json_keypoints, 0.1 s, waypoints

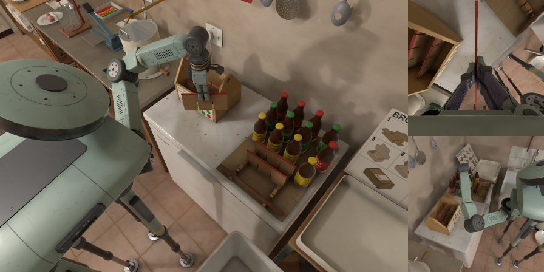R 580 -65 256, 0 -1 -100, -85 -52 1, 2. Base. Camera 42 -525 945, 44 40 -81, 58 -81 -8
{"arm": {"points": [580.2, -63.0, 376.2, 589.4, -59.1, 256.1, 570.9, -70.5, 256.3]}, "base": [0.0, 0.0, 0.000]}

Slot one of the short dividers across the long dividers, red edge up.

{"arm": {"points": [598.9, -12.6, 383.2, 606.6, -7.2, 263.2, 590.9, -19.5, 263.2]}, "base": [-0.2, 0.1, 0.000]}
